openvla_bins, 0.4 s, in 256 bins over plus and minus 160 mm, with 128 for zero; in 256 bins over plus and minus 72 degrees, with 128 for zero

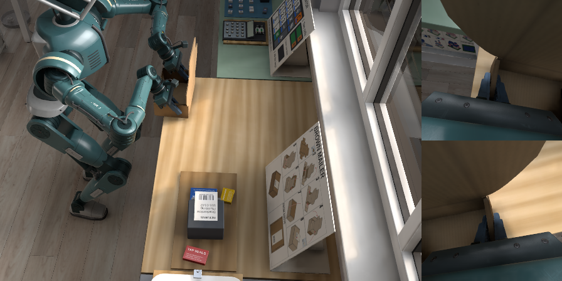R -131 -124 1926, 55 62 57, -10 72 -69, 11. L -106 -282 2064, 54 60 59, -11 75 -65, 9. Base. Camera 1417, 2 -66 -75

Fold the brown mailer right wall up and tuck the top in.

128 132 136 127 127 128 21 128 128 128 128 128 128 15 128 128 128
